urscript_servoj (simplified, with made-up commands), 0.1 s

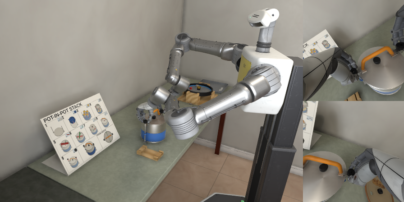R joints 87 48 -102 118 -131 84 -36, 534 -173 150, 10 10 -99, 73 -69 0, 16, tips 15 32 135, 26 67 136, 7 63 134, -11 44 68. L joints 59 37 -76 110 33 -62 69, 614 -12 149, -5 -11 -99, -90 43 0, 18, tips 16 -34 134, 25 -67 134, 6 -70 135, -11 -44 67. Torso joints 790. Base. Camera 439 1290 822, 10 -92 -39, -99 -13 4
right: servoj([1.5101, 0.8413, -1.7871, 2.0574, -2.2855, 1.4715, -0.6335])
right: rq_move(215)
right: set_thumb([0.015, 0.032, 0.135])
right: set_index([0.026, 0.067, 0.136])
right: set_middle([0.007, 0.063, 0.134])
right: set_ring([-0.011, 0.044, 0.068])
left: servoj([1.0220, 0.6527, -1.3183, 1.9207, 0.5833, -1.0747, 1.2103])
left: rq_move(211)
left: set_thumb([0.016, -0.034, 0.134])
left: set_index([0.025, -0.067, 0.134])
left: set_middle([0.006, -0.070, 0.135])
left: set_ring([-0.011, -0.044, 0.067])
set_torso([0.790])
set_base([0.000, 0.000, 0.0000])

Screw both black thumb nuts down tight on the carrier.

right: servoj([1.4534, 0.7297, -1.6935, 1.8758, -2.0679, 1.6980, -0.3481])
right: rq_move(251)
right: set_thumb([0.017, 0.050, 0.130])
right: set_index([0.025, 0.058, 0.133])
right: set_middle([0.007, 0.058, 0.132])
right: set_ring([-0.011, 0.044, 0.066])
left: servoj([1.1391, 0.7200, -1.4001, 1.8461, 0.9636, -0.7478, 0.6870])
left: rq_move(247)
left: set_thumb([0.017, -0.049, 0.129])
left: set_index([0.025, -0.063, 0.133])
left: set_middle([0.006, -0.063, 0.132])
left: set_ring([-0.011, -0.044, 0.064])
